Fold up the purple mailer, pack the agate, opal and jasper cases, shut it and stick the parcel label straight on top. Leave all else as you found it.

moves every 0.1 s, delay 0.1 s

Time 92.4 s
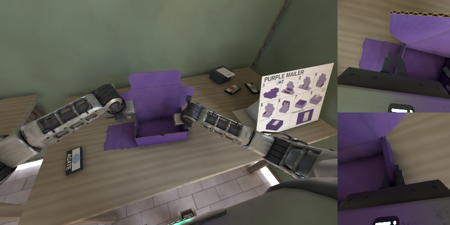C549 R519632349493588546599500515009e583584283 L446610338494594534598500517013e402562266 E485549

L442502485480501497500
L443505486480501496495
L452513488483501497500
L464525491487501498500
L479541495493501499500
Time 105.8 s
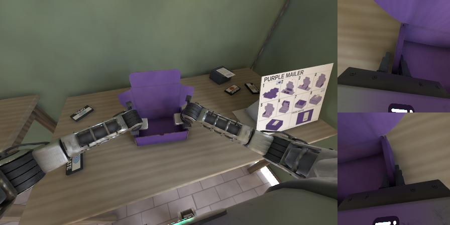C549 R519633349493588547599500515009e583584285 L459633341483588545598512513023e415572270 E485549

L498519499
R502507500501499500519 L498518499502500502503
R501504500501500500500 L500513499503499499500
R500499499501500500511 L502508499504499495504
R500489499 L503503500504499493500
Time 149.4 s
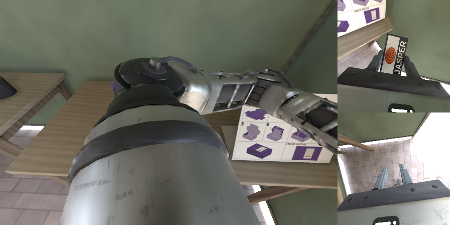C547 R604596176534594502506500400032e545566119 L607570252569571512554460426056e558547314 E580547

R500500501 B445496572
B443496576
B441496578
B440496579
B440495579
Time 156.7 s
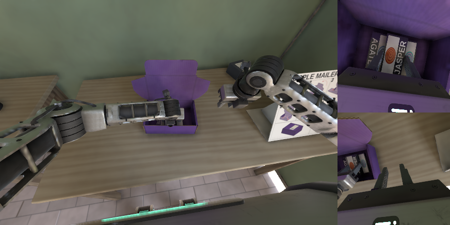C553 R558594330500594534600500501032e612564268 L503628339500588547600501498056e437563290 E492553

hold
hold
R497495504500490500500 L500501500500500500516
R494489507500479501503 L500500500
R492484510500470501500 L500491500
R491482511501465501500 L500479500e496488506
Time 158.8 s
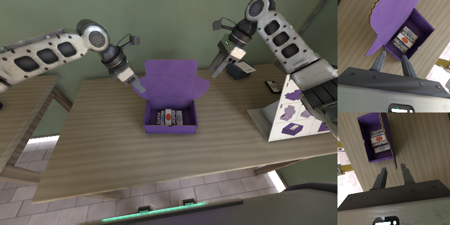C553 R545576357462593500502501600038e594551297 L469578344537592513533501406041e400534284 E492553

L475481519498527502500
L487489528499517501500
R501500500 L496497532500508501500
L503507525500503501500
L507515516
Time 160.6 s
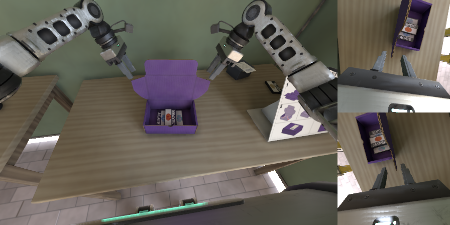C553 R544577357463593500502501600038e594551297 L463577359537593498498498400041e416532294 E492553

R495513499499500500500 L505514498500497500500e497504498
R489527499498501500500 L511527497499495500500e500510499
R487533499 L513533498499496499500
R488531500500500500492 L513531499499498500489
R490525499 L510525499500500500500
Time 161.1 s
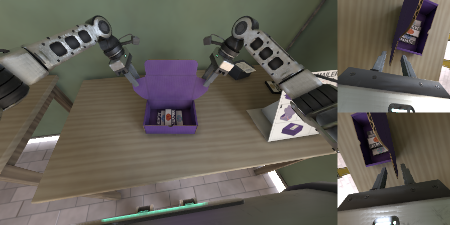C553 R539590357463593499503503600030e592557296 L468590358537593499504497400030e417538293 E492553

R493518499500500500469 L507518500500500500470
R496509500 L504509500
hold
hold
R498503499499501500500 L501503499500499500500
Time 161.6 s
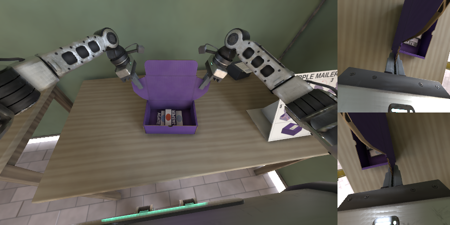C553 R538594357463593499503502600002e591559296 L470594359537593499504497400002e419540294 E492553

R498503498500505500500 L502503498500495500500
R498503497500511500500 L502503497500489500500
R497503495500520500500 L502503495500480500500
R496503494499529500500 L503503494500473501500e480499490
R495503492499535499500 L504503493500467501500e481495491
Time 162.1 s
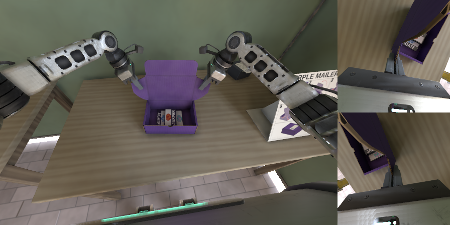C553 R537594355465593511532501595002e595561291 L470594357535593511531499405002e411540291 E492553

R494503492500539499500 L505503492500462501500
R493503492500540499500 L507503492500461501500
R492503493499540499500 L507503493499461500500
R491503495499540500500 L508503494499461500500
R491503496499540500500 L508503495499461500500
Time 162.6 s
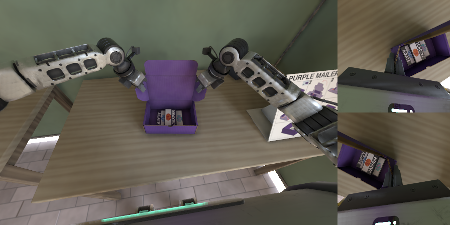C553 R534594352482593533587500549002e595566288 L473594353519593532586500450002e407538289 E492553

R491503497499538500500 L509503496499463500500
R492503498499536500500 L508503497499465500500
R493503499499531500500 L507503498499470500500e521501510
R494504499500524500500 L505504498501477500500e517499508
R497506495507513500500 L503506494507487500500
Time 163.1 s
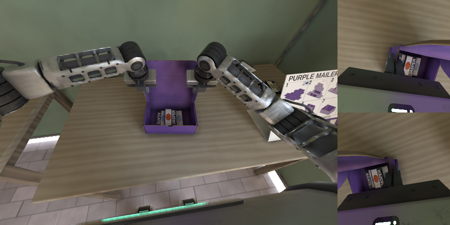C553 R530594351504592539599500490002e583571291 L477594352498592539600500506002e416539293 E492553

R499508490514504500500 L501508489514496500500
R500510487517500500500 L500510487518500500500
R501511487518499499500 L499511487519502501500
R501512487519496498500 L498512487520504501500
R502513487520494497500 L498513487521506502500
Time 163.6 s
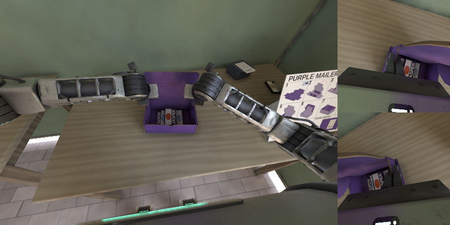C553 R530598344505573568599503490002e592577279 L476598345498573568600497506002e409545288 E492553

R502514487521494497500e520504474 L498515487521506503500
R502515488520495497500e516504476 L498515488520505503500e496519490
R501514489519496497500e510505479 L499515490519504503500e500519491
R501513491517497497500 L499514492517503503500e502519492
R501512493516498498500 L499513493516502502500e504519493
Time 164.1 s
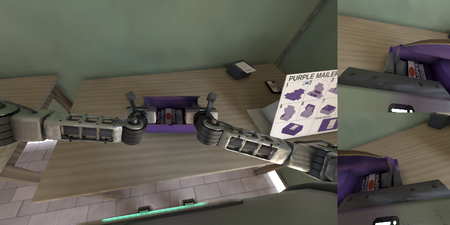C553 R531605338501540591600498500002e599580266 L476605340503540591600502496002e407556282 E492553

R500511494514499498500 L499512494514501502500
R500507496508499499500 L499508496508501501500
R500503499502499499500
R500501500
hold
R500501500500499499524
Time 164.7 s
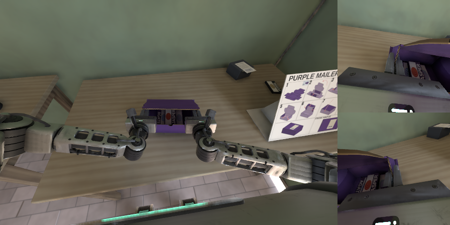C553 R531607337501527596600497500002e599582263 L476607338503527596600503496002e409561281 E492553

R501501503
R503499503
R503495491
R501491474
R500488461
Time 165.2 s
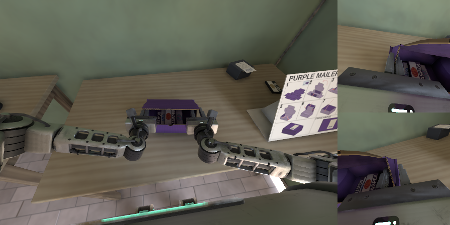C553 R532606332500527596600496501026e601581260 L476607338503527596600503496002e409561281 E492553

R502489458498500501507e510497484
R512500473492496507500e524480490
R523513491486492513519e540459493
R532521500480488518500e548440490
R535523500476486521531
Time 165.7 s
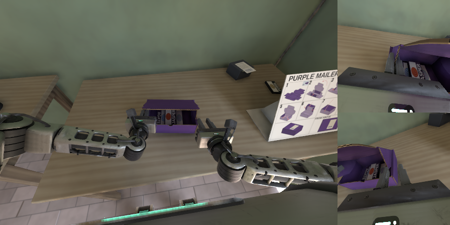C553 R542609320479547586597519513056e617565254 L476607338504527596600503495002e409561281 E492553

R535522498476486521500
R534519498477487520500
R531517500477486519511
R525513503479485518500
R516508508482484517510
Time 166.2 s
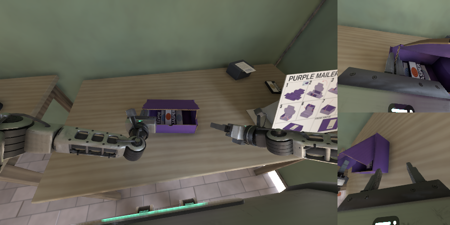C553 R558618321444562556581556520068e628538251 L476607338504527596600503495002e409561281 E492553

R499498518487484513500e495520507
R482486530493483509510e489531517
R472482536496483507500
R468480539498483506510
R466478540499483506500 L500501500
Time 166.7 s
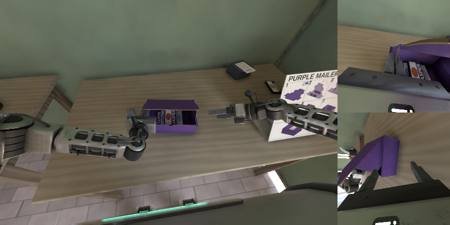C553 R549612337421555526561572533098e620554262 L476607338504527596600503495002e409561281 E492553

R466478540500483506508
R467482537500484505500
R469487531500487504500
R471497521501491503500
R473507511501495502500
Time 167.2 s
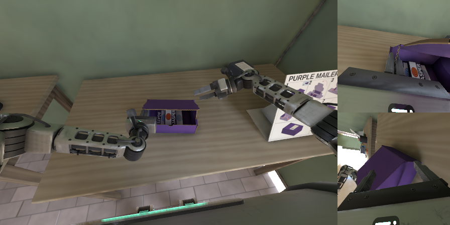C553 R532604355412548503543577547106e600563285 L476607338504527596600503496002e409561281 E492553

R475515503501497501500
R476519499502499500495
R480517497503499500500
R487512496505498500497
R494507496505498500500
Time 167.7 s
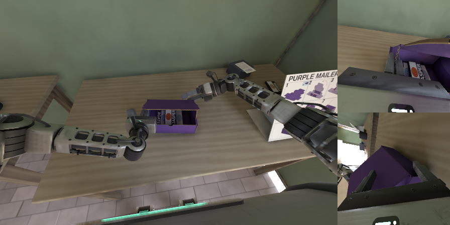C553 R521612355412547502540575553098e592568288 L476607338504527596600503496002e409561281 E492553

R499503497504498500500 L499501501499500501524
R501501498 L498501503
R501501499 L497500503
L497495490
L498491472
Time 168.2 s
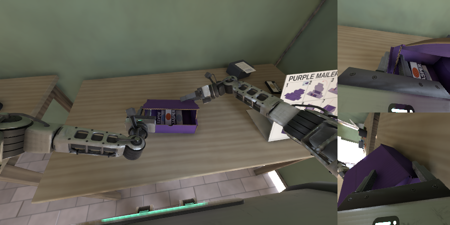C553 R520612354411547502539573556098e593568287 L475607337503528596600504495026e408561280 E492553

L499488459e492503492
L502487457500501499496e494503494
L514487468496504496500e500502499
L528487480492506493495e505499505
L540483483488509490500e511498509
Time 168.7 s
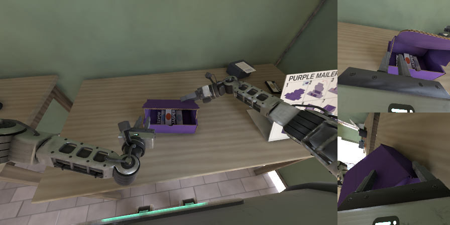C553 R520612354411546502539573556098e593568287 L480600318510534594599498490017e406562278 E492553

L547481480486511488494e514497512
L549479478485512488500e517497513
R500501500501500499500 L547476480486512489496e518495513
L539471487488512492500e512487514
L529466496490512495495e505479514
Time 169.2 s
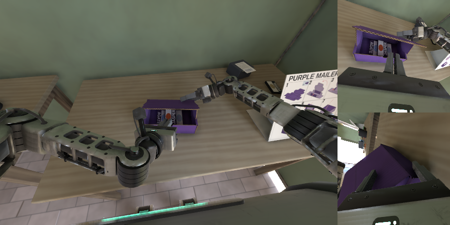C553 R520613354412547502540573556098e593568287 L505587308537552577593474473005e415559285 E492553

L517466506493511498500e497472512
L509470511496509500500e493471509
L504480511498506500500
L501491507499503500500
L500498504
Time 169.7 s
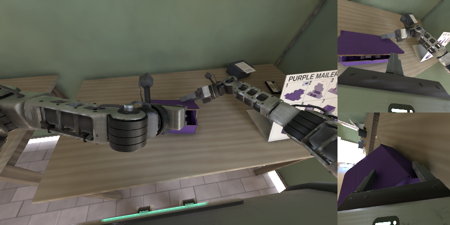C553 R520613354412547502540573556098e593568287 L510575312548557567588470462000e413547289 E492553

hold
hold
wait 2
L499511504500501500500
L498521508500502500500
L499519509
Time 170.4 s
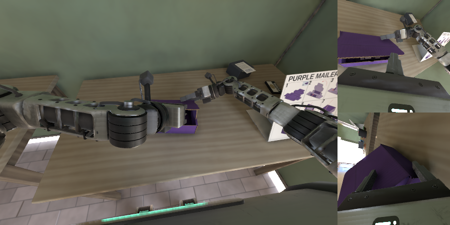C553 R520613354412547502540573556098e593568287 L510579314549557566587470461000e411549288 E492553

L500510507
L500507504
L499509502
L499512500
L500514497e502506499
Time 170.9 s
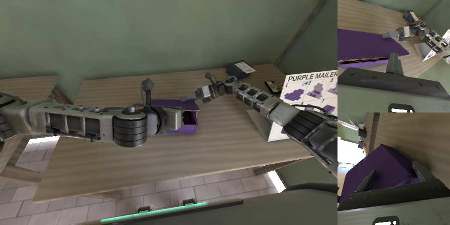C553 R520613354412547502540572556098e593568287 L510583315550556566587470460000e411552286 E492553

L500517495
L500520494
L499524496
L499527501
L500529507e501510495
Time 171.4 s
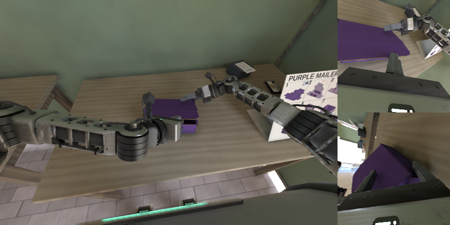C553 R521612355412547503541571557099e593568287 L509592310550557566587470460000e411558283 E492553

L500529511
L501527516
L501524519
L501519517499499500500
L501515515496500500500
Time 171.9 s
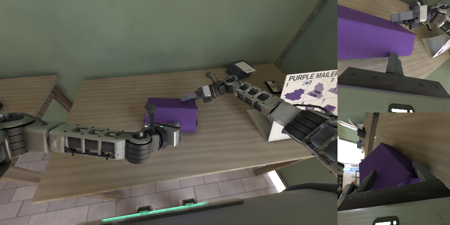C553 R521612354412548503541571557098e593568287 L509605315549557566587470461000e411563281 E492553

L501511512495500500500
L501509509494500500500
L500505506
hold
hold
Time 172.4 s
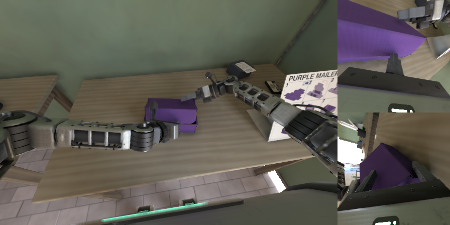C553 R521613354412548503541571557098e593568287 L510610319549562561587467463000e412561282 E492553

R500501499501499501500 L501503506497500501500
R502502499503499501497 L502505510494501501500e504489509
R502502499504499500500 L502506508494501500500e503489508
R501502499505498500500 L501506504495500500500
R501502498505497500500 L500505502497500500500
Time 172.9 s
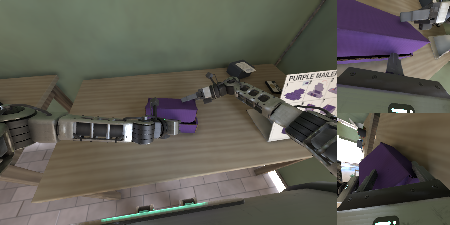C553 R522613354412547504540568562095e594569286 L510612322549567555587465465000e413558285 E492553

R501502498504497500497 L500504502
R501502499504498500500
R501503498504498500500
R501504498504497499500
R501505498505497499497
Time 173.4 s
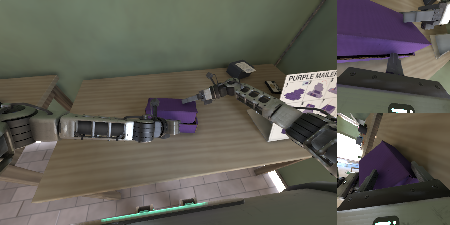C553 R522613354411546505536563568093e594569286 L510614322550568554587464466000e413558285 E492553

R502506497505497499500 L500498500
R503508497505497498500 L500498498
R503508497505497498500 L500498495
R503507497505497498500 L500498494
R502505499504498498500 L500500494
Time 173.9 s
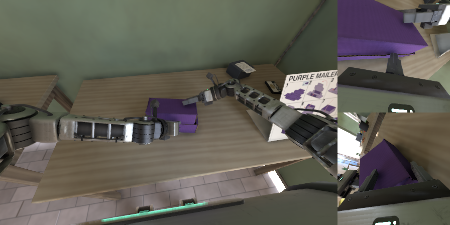C553 R522615353411546504533558575090e594570285 L510613320549568554587464465000e413559284 E492553

R501503500502499498497
hold
hold
hold
hold
R504505498504499499500 L500491494
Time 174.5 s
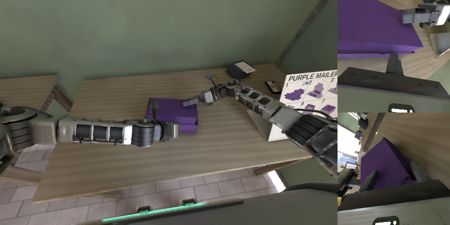C553 R522615353411546504533556576087e594570285 L510613319549568554587464466000e413559284 E492553

R507506496508499499495 L499482488
R507506496509498498500 L495478488500499501500
R504505498509496498497 L490477492499498502500e493485503
R502506499509495499500 L482480503498496503500e491480504
R502506499508496499500 L476485514498494505500
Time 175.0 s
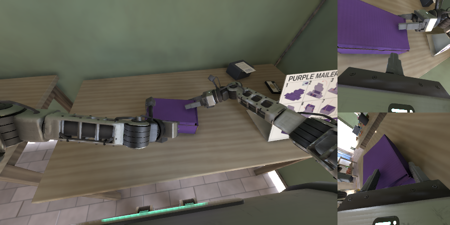C553 R524616351411546506529544585080e596571282 L505602315546570555589466469000e409553285 E492553

R502505499507497498500 L472487521497493506500
R502504500505498498500 L470488524497492507500
L469489525497492507500
R502502500500500499512 L469489525497492506500e491478500
R500497503492504500500 L470489523497492506500
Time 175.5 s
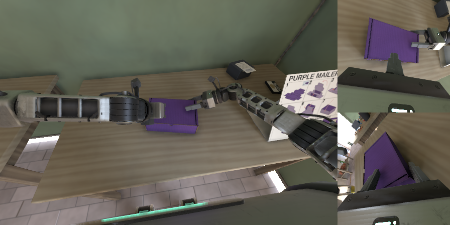C553 R525617351412547506527538588090e596571282 L489596328529577557596476484000e403542285 E492553

R498488505483509501509 L473490521497493506500
R500465506483509501500 L479492516498495505500
R504448505488506500500 L487495510499497503500
R504461502494503500500 L494497505
R502486500
